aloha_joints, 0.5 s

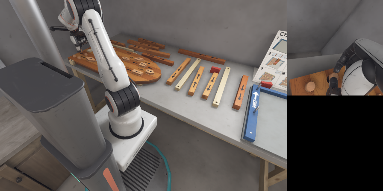R joints -69 30 82 -35 41 29, 358 680 918, 0 1 -100, 71 71 0, 6, tips 25 46 155, 25 82 157, 9 64 90, -14 61 80, -31 59 73. Torso joints 421. Base. Camera -234 -299 1409, 60 41 -69, 55 -83 -1
[-1.202, 0.529, 1.426, -0.611, 0.720, 0.509, 0.04, 0.025, 0.046, 0.155, 0.025, 0.082, 0.157, 0.009, 0.064, 0.090, -0.014, 0.061, 0.080, -0.031, 0.059, 0.073, 0.421, 0.000, 0.000, 0.000]

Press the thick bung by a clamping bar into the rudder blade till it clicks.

[-1.201, 0.534, 1.439, -0.616, 0.700, 0.527, 0.00, 0.025, 0.051, 0.153, 0.026, 0.078, 0.155, 0.010, 0.064, 0.090, -0.014, 0.061, 0.080, -0.030, 0.059, 0.073, 0.421, 0.000, 0.000, 0.000]
